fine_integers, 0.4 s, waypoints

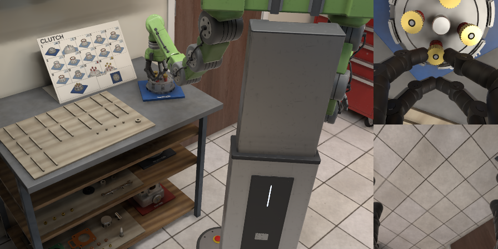R 350 -296 85, 0 0 -100, 0 100 0, 126, tips 18 -74 147, 18 74 147, -18 74 147, -18 -74 147. L 506 465 95, -1 0 -100, -30 -95 0, 13, tips 19 14 146, 18 -15 146, -18 -4 145, -18 5 145. Base. Camera -1206 245 976, 83 3 -55, 6 -100 3
34976,-29648,8512,-2,-31399,2,12610,1844,-7383,14668,1842,7365,14673,-1842,7365,14673,-1842,-7364,14674,50564,46500,9530,31027,-4806,-90,1259,1854,1394,14575,1842,-1465,14613,-1842,-433,14509,-1842,525,14495,0,0,0

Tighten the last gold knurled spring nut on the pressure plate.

34936,-29650,8524,-2,-31398,-9,12610,1844,-7381,14668,1842,7362,14674,-1842,7362,14674,-1842,-7362,14674,50845,47030,9632,29898,-9615,13,0,1836,-814,13415,1842,1858,12746,-1842,2597,12423,-1842,-2480,12519,1,5,0
